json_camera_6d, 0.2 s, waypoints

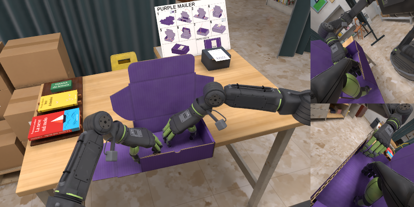R 93 137 830, 2 69 72, -97 20 -16, 72, tips 12 3 124, 20 91 125, 4 89 125, -13 89 122, -28 91 109. L -26 182 755, 15 74 66, -96 28 -10, 40, tips 15 -19 125, 21 -74 126, 4 -74 126, -13 -75 122, -27 -77 110. Base. Camera 1461, -6 -76 -64
{"right": {"position": [0.093, 0.137, 0.830], "rotation": [0.254, 0.696, -0.671, -0.967, 0.199, -0.160], "gripper": 0.072, "thumb": [0.012, 0.003, 0.124], "index": [0.020, 0.091, 0.125], "middle": [0.004, 0.089, 0.125], "ring": [-0.013, 0.089, 0.122], "little": [-0.028, 0.091, 0.109]}, "left": {"position": [-0.026, 0.182, 0.755], "rotation": [0.256, 0.616, -0.745, -0.955, 0.279, -0.098], "gripper": 0.040, "thumb": [0.015, -0.019, 0.125], "index": [0.021, -0.074, 0.126], "middle": [0.004, -0.074, 0.126], "ring": [-0.013, -0.075, 0.122], "little": [-0.027, -0.077, 0.110]}, "base": [0.000, 0.000, 0.000]}

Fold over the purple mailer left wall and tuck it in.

{"right": {"position": [0.096, 0.147, 0.838], "rotation": [0.257, 0.690, -0.677, -0.966, 0.209, -0.154], "gripper": 0.057, "thumb": [0.015, 0.008, 0.125], "index": [0.021, 0.087, 0.125], "middle": [0.004, 0.088, 0.125], "ring": [-0.013, 0.089, 0.122], "little": [-0.027, 0.091, 0.108]}, "left": {"position": [-0.026, 0.182, 0.755], "rotation": [0.255, 0.616, -0.745, -0.955, 0.279, -0.096], "gripper": 0.040, "thumb": [0.015, -0.019, 0.125], "index": [0.021, -0.075, 0.125], "middle": [0.004, -0.074, 0.126], "ring": [-0.013, -0.075, 0.122], "little": [-0.027, -0.077, 0.110]}, "base": [0.000, 0.000, 0.000]}
